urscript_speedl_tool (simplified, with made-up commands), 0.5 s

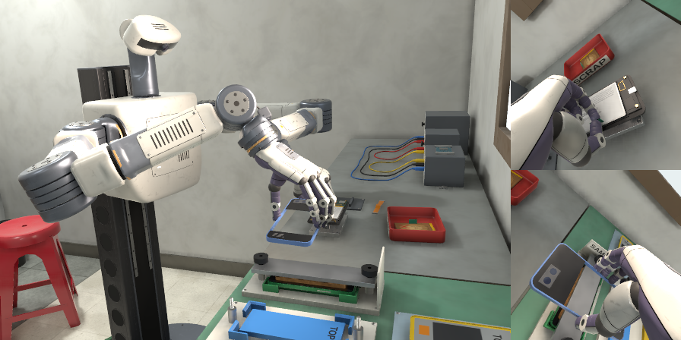R 63 284 747, 0 100 0, 94 0 -34, 71, tips 15 5 124, 21 91 126, 4 91 126, -12 86 122, -27 87 109. L 134 375 1010, 15 99 -4, -96 16 23, 0, tips 17 -38 106, 19 -50 108, 7 -45 63, -10 -43 56, -22 -42 51. Base. Camera 1235, -1 25 97, 100 5 0

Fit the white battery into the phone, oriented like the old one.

right: speedl(in_tool([0.000, 0.000, 0.000, 0.00, 0.00, 0.00]), a=5)
right: rq_move(104)
right: set_thumb([0.000, 0.000, 0.000])
right: set_index([0.000, 0.000, 0.000])
right: set_middle([0.000, 0.000, 0.000])
right: set_ring([0.000, 0.000, 0.000])
right: set_little([0.000, 0.000, 0.000])
left: speedl(in_tool([0.000, 0.000, 0.000, 0.00, 0.00, 0.00]), a=5)
left: rq_move(240)
left: set_thumb([-0.003, 0.030, 0.009])
left: set_index([-0.006, -0.038, 0.010])
left: set_middle([0.000, 0.002, 0.014])
left: set_ring([0.000, 0.005, 0.005])
left: set_little([-0.001, -0.002, 0.006])
set_base([0.000, 0.000, 0.000])
